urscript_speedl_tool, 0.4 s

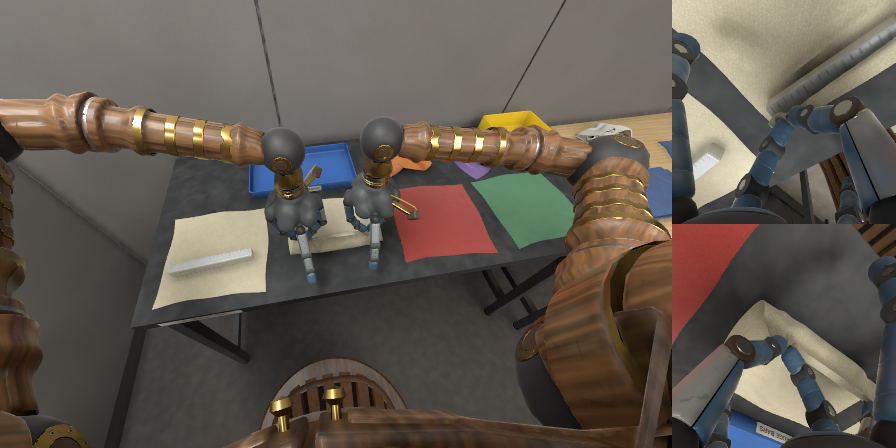R 86 584 412, 0 100 0, -100 0 -6, 0, tips 0 -9 179, 116 0 177, 0 10 179, -115 0 177. L -96 585 380, 0 100 0, 95 0 30, 0, tips 0 20 177, 115 0 177, 0 1 176, -129 0 171. Base. Head -10 54. Camera 653, 0 81 58, 100 0 0

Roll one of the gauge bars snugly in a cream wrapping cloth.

speedl(in_tool([-0.036, 0.004, 0.020, 0.00, 0.00, 0.00]), a=5) # right
rq_move(255) # right
set_thumb([0.000, 0.000, 0.000]) # right
set_index([0.000, 0.000, 0.000]) # right
set_middle([0.000, 0.000, 0.000]) # right
set_ring([0.000, 0.000, 0.000]) # right
speedl(in_tool([0.038, 0.004, 0.022, 0.00, 0.00, 0.00]), a=5) # left
rq_move(255) # left
set_thumb([0.000, 0.000, 0.000]) # left
set_index([0.000, 0.000, 0.000]) # left
set_middle([0.000, 0.000, 0.000]) # left
set_ring([0.000, 0.000, 0.000]) # left
set_base([0.000, 0.000, 0.000])
set_head([0.00, 0.00])
